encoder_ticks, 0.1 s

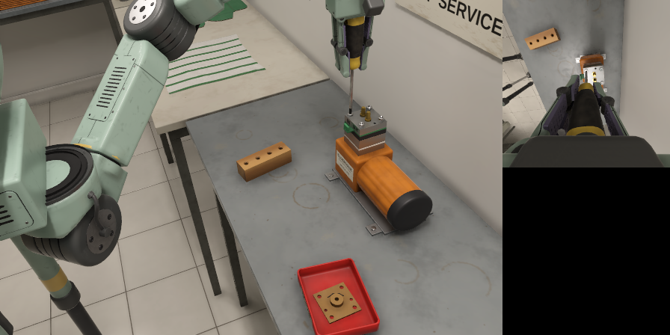R joints -50 119 76 69 -114 -112 -110, 757 91 273, 0 0 -100, 99 -14 0, 24. Torso joints 617. Base. Camera 375 -552 665, 19 74 -64, 93 -34 -11
1480,3405,2909,2836,751,773,801,24,617,0,0,2048

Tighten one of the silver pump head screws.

1486,3384,2889,2837,773,758,1142,0,617,0,0,2048
